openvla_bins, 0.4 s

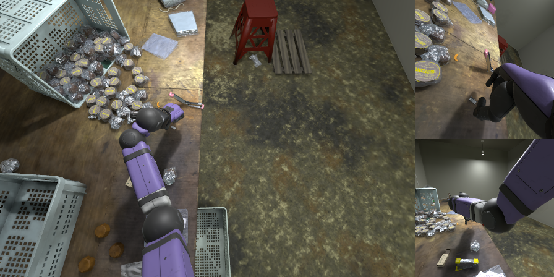R -155 -76 783, -2 40 92, 36 -85 38, 14, tips 18 25 104, 17 70 105, 6 36 87, -9 31 78, -19 32 70. Base. Camera 752, 0 -36 -93

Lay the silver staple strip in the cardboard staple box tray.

128 135 131 127 136 131 36 128 128 128 128 128 128 128 128 128 128 128 128 128 128 128 128 128 128
